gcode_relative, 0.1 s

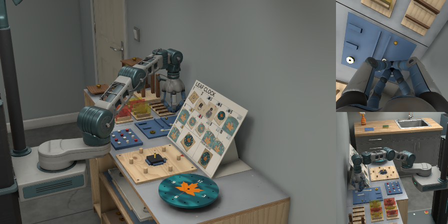R 682 214 79, 1 0 -100, 93 -36 1, 12, tips 0 -15 156, 16 0 156, 0 16 156, -15 0 156. Base. Camera -188 -1594 871, 39 84 -38, 91 -42 0

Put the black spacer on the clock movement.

G91 G1 X-14.9 Y-14.0 Z1.0 A0.0 B-0.2 C-3.6 S0.0
